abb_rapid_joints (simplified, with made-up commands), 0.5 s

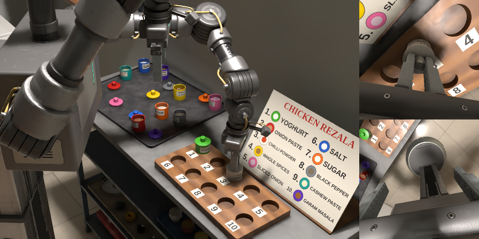R joints 146 1 -94 112 -60 50 -147, 315 24 498, 0 0 -100, 0 -100 0, 110. L joints 88 19 -115 89 -64 -2 142, 530 166 78, 0 0 -100, -31 -95 0, 16. Torso joints 830. Base. Camera 418 -1132 1110, -4 83 -56, 100 4 0
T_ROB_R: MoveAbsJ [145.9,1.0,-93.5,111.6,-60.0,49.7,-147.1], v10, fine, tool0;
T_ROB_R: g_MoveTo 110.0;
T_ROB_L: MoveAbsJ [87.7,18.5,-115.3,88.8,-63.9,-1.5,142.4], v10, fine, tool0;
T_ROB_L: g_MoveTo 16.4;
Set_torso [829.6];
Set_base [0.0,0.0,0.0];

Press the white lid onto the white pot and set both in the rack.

T_ROB_L: MoveAbsJ [89.1,19.4,-114.6,90.7,-65.1,-1.0,143.2], v20, fine, tool0;
T_ROB_L: g_MoveTo 34.4;
Set_base [0.1,0.0,0.0];
